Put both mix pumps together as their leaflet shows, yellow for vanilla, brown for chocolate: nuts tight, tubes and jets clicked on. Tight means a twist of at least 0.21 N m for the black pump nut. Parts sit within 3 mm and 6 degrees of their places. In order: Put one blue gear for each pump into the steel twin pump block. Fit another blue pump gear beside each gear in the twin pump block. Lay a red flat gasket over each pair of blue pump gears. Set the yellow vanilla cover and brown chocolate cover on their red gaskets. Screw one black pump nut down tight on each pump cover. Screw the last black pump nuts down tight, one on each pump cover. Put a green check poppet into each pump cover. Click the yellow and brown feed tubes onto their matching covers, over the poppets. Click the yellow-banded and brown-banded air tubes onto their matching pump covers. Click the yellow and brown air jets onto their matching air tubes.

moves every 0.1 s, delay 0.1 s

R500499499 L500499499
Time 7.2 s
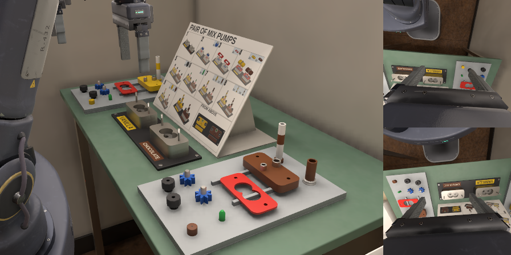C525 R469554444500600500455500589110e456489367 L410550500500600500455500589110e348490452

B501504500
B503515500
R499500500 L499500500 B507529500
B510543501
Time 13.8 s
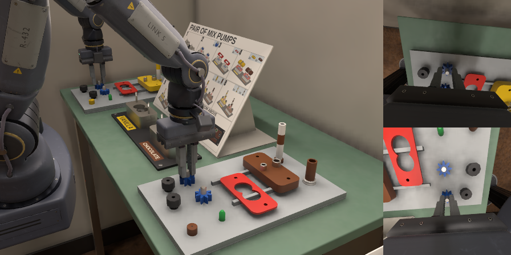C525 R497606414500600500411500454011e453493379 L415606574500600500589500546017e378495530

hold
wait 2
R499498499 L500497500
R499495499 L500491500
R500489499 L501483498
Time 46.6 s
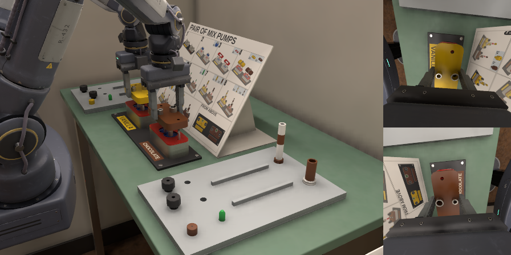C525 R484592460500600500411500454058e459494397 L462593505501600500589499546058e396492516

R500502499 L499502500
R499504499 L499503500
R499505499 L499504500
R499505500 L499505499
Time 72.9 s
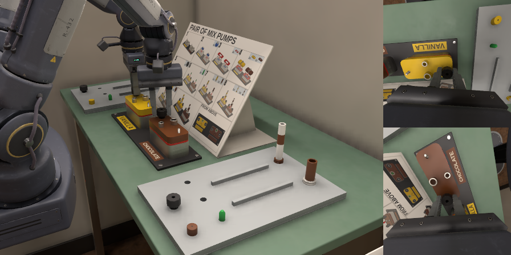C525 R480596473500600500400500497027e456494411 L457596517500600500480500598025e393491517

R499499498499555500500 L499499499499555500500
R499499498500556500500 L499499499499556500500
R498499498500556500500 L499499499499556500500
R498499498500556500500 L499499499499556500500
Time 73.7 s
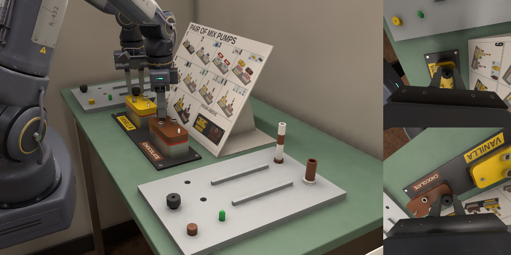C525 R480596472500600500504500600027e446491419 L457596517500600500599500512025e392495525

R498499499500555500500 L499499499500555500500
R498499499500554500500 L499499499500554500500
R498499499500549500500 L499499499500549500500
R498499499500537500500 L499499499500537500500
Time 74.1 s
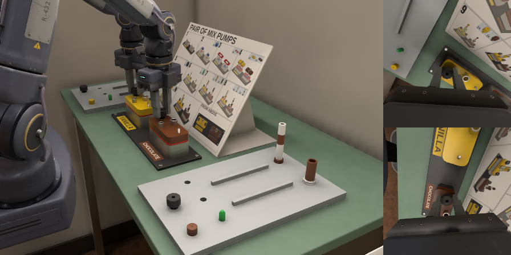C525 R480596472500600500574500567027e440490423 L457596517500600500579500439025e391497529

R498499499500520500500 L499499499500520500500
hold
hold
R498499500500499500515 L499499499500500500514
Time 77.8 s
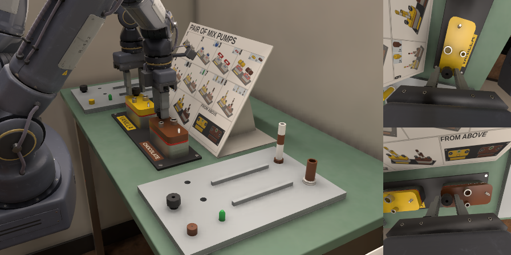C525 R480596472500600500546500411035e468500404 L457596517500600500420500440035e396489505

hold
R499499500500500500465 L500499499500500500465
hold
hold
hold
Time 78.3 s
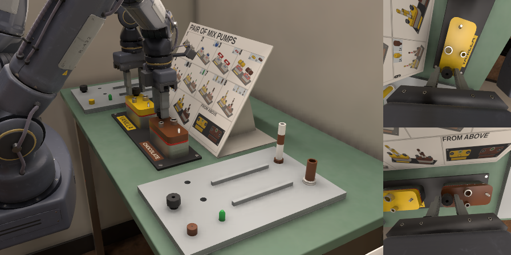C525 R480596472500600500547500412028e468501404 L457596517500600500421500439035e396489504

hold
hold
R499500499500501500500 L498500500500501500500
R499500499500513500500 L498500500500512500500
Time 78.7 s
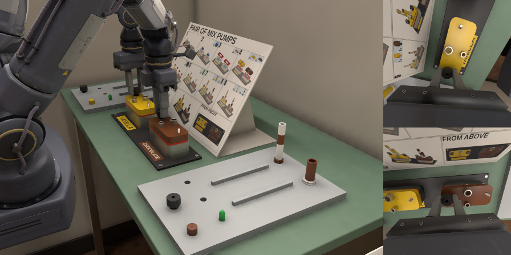C525 R480596472500600500547500412027e468501404 L457596517500600500421500439025e396489504

R499500499500528500500 L498500500500526500500
R499500499500541500500 L498500500500538500500
R499500499500548500500 L499500500500546500500
R500500499500552500500 L499500500500549500500
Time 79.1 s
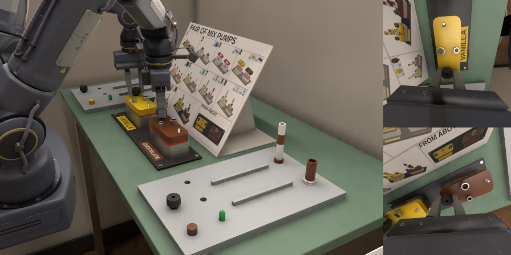C525 R480596472500600500504500400027e466499405 L457596517500600499403500476025e396489507

R500500499500553500500 L499500500500550500500
R500500499500552499500 L499500500500549500500
R499500499500552499500 L499500500500549500500
R499500498500553499500 L499500500500550500500
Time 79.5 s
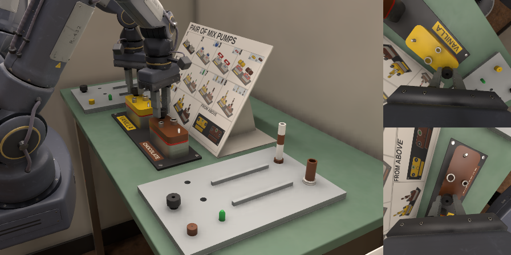C525 R480596472500600500433500426027e462497408 L457596517500600500412500547025e395490512

R499500498500552500500 L499500500500550499500
R499500498500553500500 L499500500500550499500
R499500498500552500500 L500500500500549500500
R499500498500553500500 L500500500500550500500
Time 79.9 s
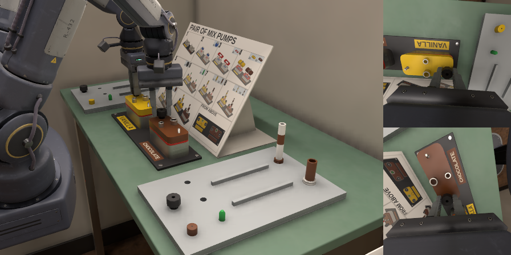C525 R480596472500600500400500493027e457494411 L457596517500600500465500594025e393491516

R499500498500553500500 L500500499500549499500
R499500498499553500500 L500500499500549499500
R499500498499552500500 L500500499500549500500
R498500498500553500500 L500500499499550500500
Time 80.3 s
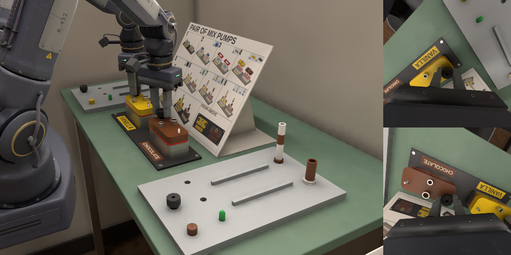C525 R480596472500600500424500565027e452492414 L457596517500600500536500593025e393492520

R498500498500552500500 L500500499499549500500
R498500498500552500500 L500500499499549500500
R498500499500552500500 L499500499499549500500
R498500499500551500500 L499500499499548500500
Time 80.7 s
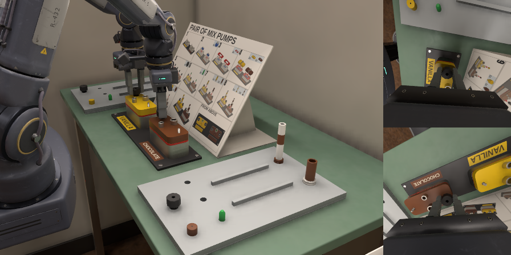C525 R480596472500600500492500600027e447491418 L457596517500600500589500545025e392494523

R498500499500551500500 L499500498499549500500
R498500499500552500500 L499500498499549500500
R498500499500553500500 L499500498499550500500
R498500499500553500500e483500516 L499500498500549500500
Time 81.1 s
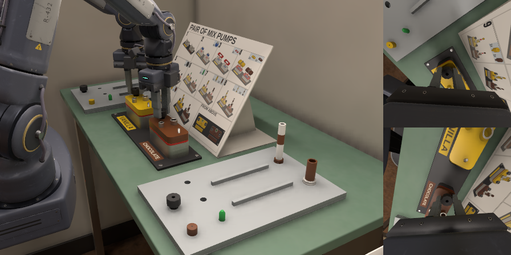C525 R480596472500600500563500578027e441490422 L457596517500600500597500476025e391496527

R499500499500553500500 L499500498500549500500
R499500499500548500500 L499500498500545500500
R499500499500542500500 L499500499500540500500
R499500498500528500500 L498500499500526500500
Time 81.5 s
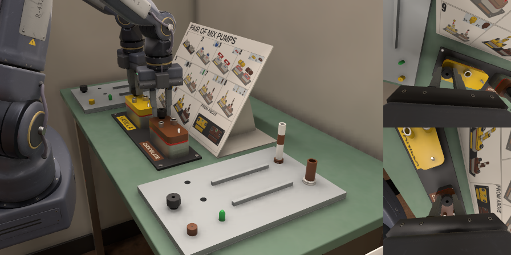C525 R480596472500600500599500517025e435490428 L457596517500600500560500420026e391498531

L498500499500512500500
hold
hold
R499500498500501500517 L499500499500501501517
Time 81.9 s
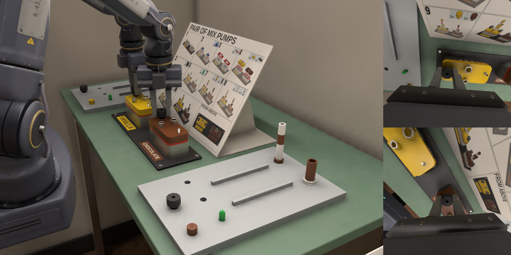C525 R480596472500600500600500501025e433491430 L457596517501600500547500412025e390498532

hold
hold
L499499499
R499499500
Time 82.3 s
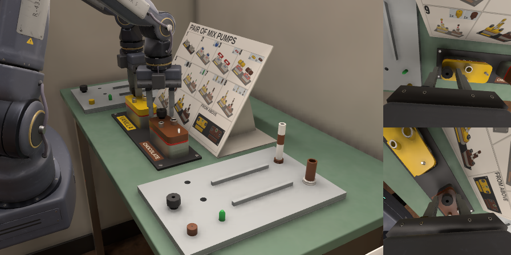C525 R480596472500600500600500500042e433491430 L457596517500600500546500411042e391499532

R499495500 L499496499
R500488499500499500500 L499493499
R500477497500489500500 L499487500500496500500
R500468493500474500500 L497483501500492500500
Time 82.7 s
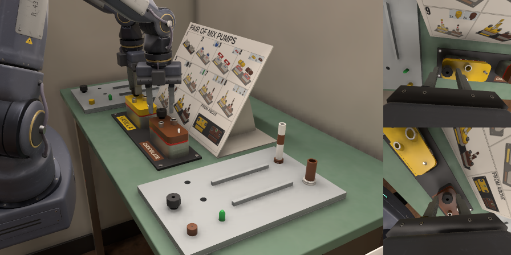C525 R480593472500600500600500502042e432490429 L457594517500600500547500412042e390498532

R502463483500461500500 L492483505500487500500
R504464472500454500500 L485487511500482500500
R506470462500451500500 L478494518500476500500
R506478454500450500500 L472500523500471500500
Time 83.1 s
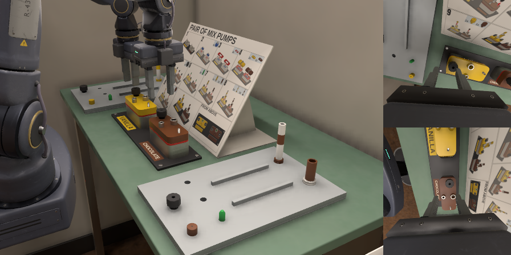C525 R481578464500600500582500557042e433486414 L453588521500600500565500424042e384495529

R506486450499450500500 L469504525500468500500
R507491449499448500500 L467505526500467500500
R507496451499450500500 L468506525500467500500
R508499450500450500500 L468507526501467501500
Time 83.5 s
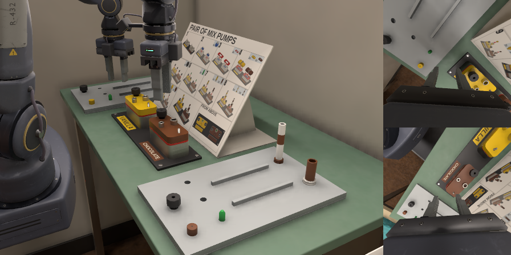C525 R484573443500600500522500597042e434484392 L440590532500600499592499461042e374492526

R507502448500449500500 L467507527501466501500
R507504449499449500500 L467506526500467500500
R507507450499450500500 L468505526500467500500
R507511451499450500500 L468506526500467500500
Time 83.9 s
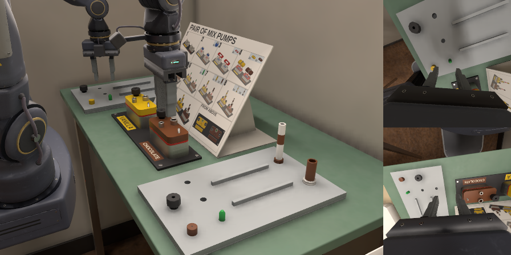C525 R487574422500600500450500586042e431486376 L426593544500600500599500511042e366490522

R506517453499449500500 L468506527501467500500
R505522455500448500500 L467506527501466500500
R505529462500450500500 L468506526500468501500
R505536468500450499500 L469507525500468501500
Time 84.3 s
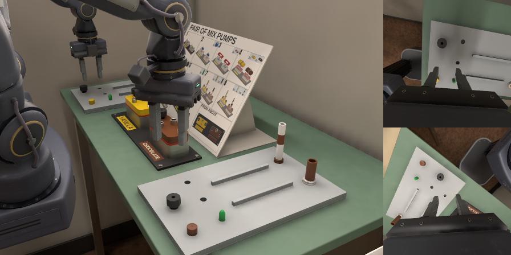C525 R489582402500600501405499530042e428488369 L413596555500600500582500557042e363489520

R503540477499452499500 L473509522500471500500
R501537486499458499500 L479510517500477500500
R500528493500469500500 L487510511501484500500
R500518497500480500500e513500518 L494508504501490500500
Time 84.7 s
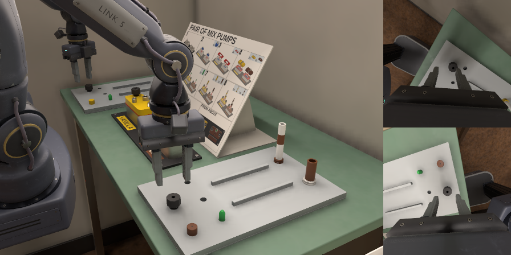C525 R490598394500600500406500466042e434487376 L403600564500600499554501584042e362490521

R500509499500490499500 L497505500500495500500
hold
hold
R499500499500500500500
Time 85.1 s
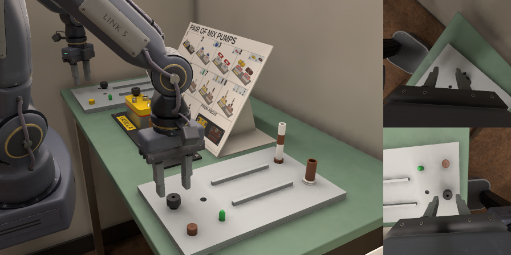C525 R490602393500600500411500454042e437487381 L402602565500600499548500588042e363491522

hold
hold
R500499500 L504498502500496500500
L510497505500490500500
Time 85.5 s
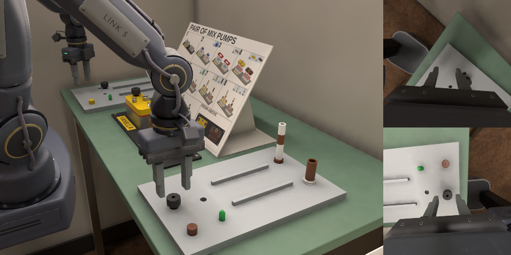C525 R490602393500600500411500454042e437487381 L403602565500600500548500588042e363491522

L520495511500481500500
L528494515501474500500
L531495516500471500500
L528498515500472500500
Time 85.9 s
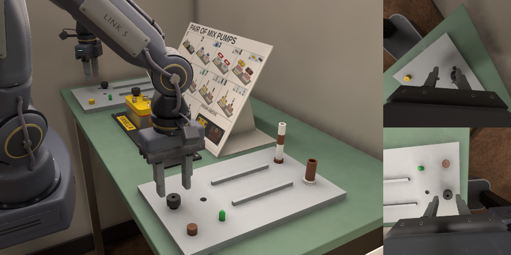C525 R490602393500600500411500454042e437487381 L412600570500600500520500598042e367492526

L518503510500479500500
L509506505500487500500
L503504502500494500500
L500501500501498500500
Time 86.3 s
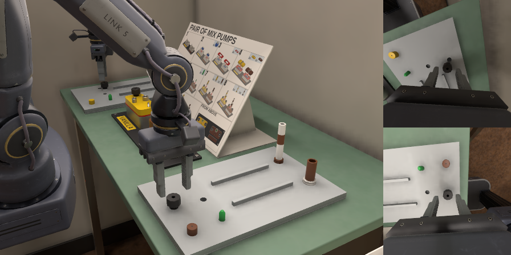C525 R490602393500600500411500454042e437487381 L419601574499600499493501600042e374495531

L499500499
hold
R499501499 L500500500
R499507499 L500506500500500499500
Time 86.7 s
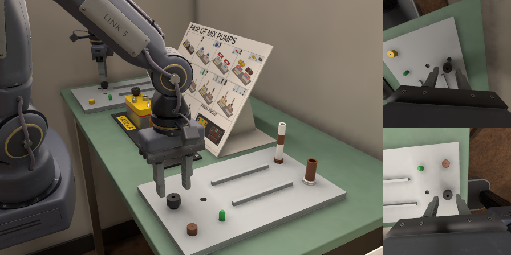C525 R490602393500600500411500454042e437487381 L420602574499600500492500600042e374495531

R498513499 L499513500
R498516499 L499517499
R499515499 L499515499e503507510
R499509499 L499509500
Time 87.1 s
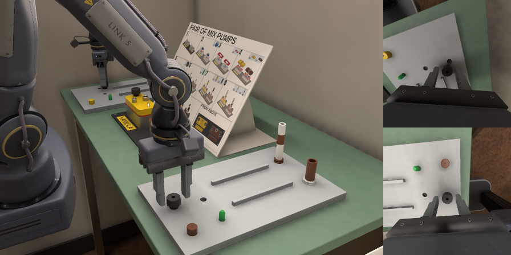C525 R490607393500600500411500454042e441487384 L420607574500600500492500600042e376497533

hold
hold
hold
R500500499500500500460 L500499499500500500460
R500500499500500500460 L500499499500500500460
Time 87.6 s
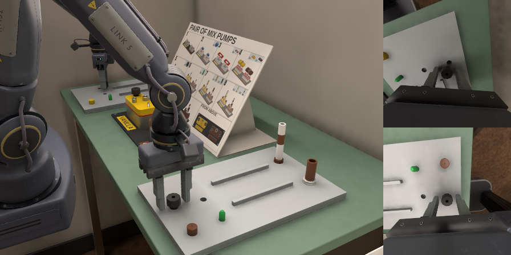C525 R490609393500600500411500454042e443488386 L420609574500600500492500600042e376498535

R499499500500500500460 L499499499500500500460
R499499500 L499499499
R499499499500500500460 L499499499500500500460
hold
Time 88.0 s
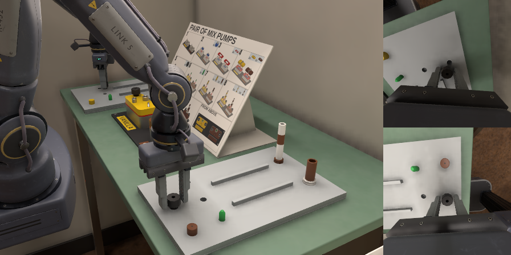C525 R490609393500600500411500454027e443488386 L420609574500600500492500600027e376498535

hold
hold
R499498500 L500496500500499500500
R499495500 L500490499500497500500
R500490501500496500500 L503482494500491500500
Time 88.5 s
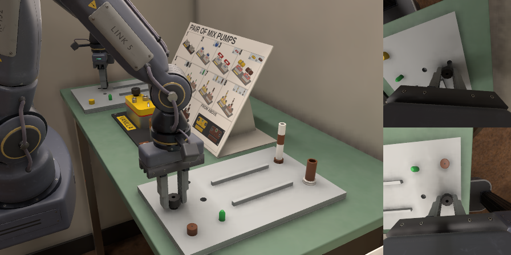C525 R490609393500600500411500454027e443488386 L420609574500600500491500600027e376498535

R500485503500490500500 L508474485500481500500
R500482511501483500500 L515473473500473500500
R499481520501477500500 L523477462500467500500
R500483528500472500500 L528482456500464500500
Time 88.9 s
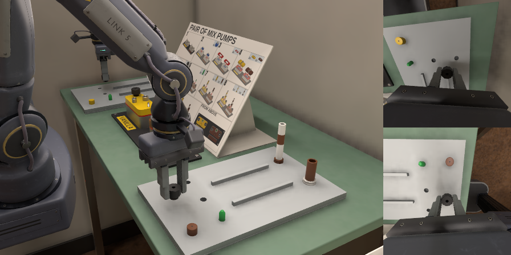C525 R490603395500600500418500443027e439487382 L423599568500600500467500594027e374494529

R500486534500469500500 L529486453499463500500
R500488537500469500500 L529489453499464500500
R499489537500469500500 L528490454500464500500
R499490536500469500500 L529489454500463499500
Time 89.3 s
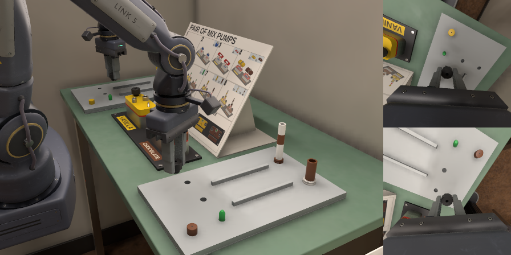C525 R491597409500600500450500413027e438487383 L435593548500600500424500565027e375491523

R500489538501468500500 L530489452500463499500
R499489537501469500500 L529489453499464500500
R499489537501469500500 L529489453499463500500
R500490537500469500500e506501519 L528489454500463500500
